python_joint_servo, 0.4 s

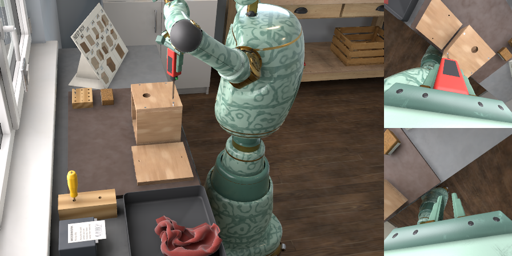R joints 131 66 -124 113 132 -98 72, 425 -341 287, 2 2 -100, 0 -100 -2, 20. L joints 146 41 -113 132 154 -92 155, 306 152 380, 0 0 -100, 76 -65 0, 42. Torso joints 368. Base. Camera 33 1635 1215, 10 -80 -59, -98 -17 6
right.servo_j([2.282, 1.145, -2.164, 1.967, 2.305, -1.716, 1.263])
right.gripper.move(0.020)
left.servo_j([2.545, 0.717, -1.969, 2.296, 2.683, -1.612, 2.712])
left.gripper.move(0.042)
torso.move(0.368)
base.move(0.000, 0.000, 0.000)

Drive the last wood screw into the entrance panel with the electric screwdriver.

right.servo_j([2.280, 1.141, -2.164, 1.965, 2.305, -1.715, 1.263])
left.servo_j([2.505, 0.696, -1.983, 2.336, 2.595, -1.553, 2.741])
left.gripper.move(0.032)
